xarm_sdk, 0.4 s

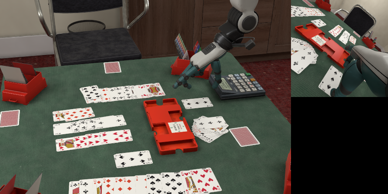R 698 -164 59, 4 0 -100, 99 10 4, 94, tips 13 5 122, 26 142 99, 4 87 117, -10 40 66. Camera 1093 1008 735, -16 -85 -50, -98 19 0
arm.set_servo_cartesian([697.9, -164.0, 59.5, 177.9, 0.3, 96.0])
arm.set_gripper_position(831)
arm.move_thumb(13.1, 5.4, 121.8)
arm.move_index(26.0, 141.7, 99.2)
arm.move_middle(4.3, 86.6, 117.3)
arm.move_ring(-10.2, 40.4, 66.3)

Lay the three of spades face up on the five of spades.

arm.set_servo_cartesian([697.7, -164.4, 44.6, 178.3, 0.4, 96.0])
arm.set_gripper_position(848)
arm.move_thumb(13.2, 5.5, 121.8)
arm.move_index(26.0, 141.9, 99.1)
arm.move_middle(4.3, 94.6, 122.1)
